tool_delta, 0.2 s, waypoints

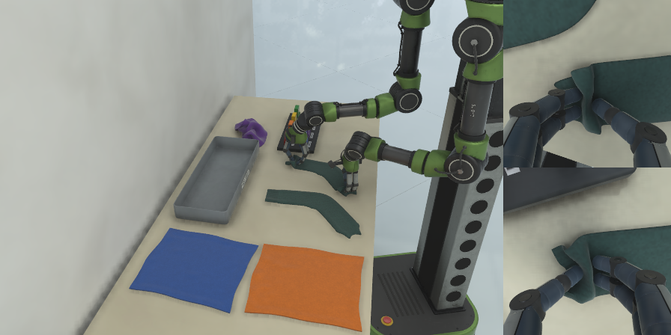R 140 1063 1647, -1 100 -1, 92 0 -39, 11, tips 0 -13 145, 12 15 146, -12 14 146. L 321 1062 1448, 0 100 1, -14 -1 99, 11, tips 0 15 145, 12 -14 146, -12 -13 146. Base. Camera 1080, -2 55 83, 100 4 0

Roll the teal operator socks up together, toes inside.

R500503502500500500492t500505500i500496501m500496501 L499502503501500500493t500496500i500504500m500504500 B500500500
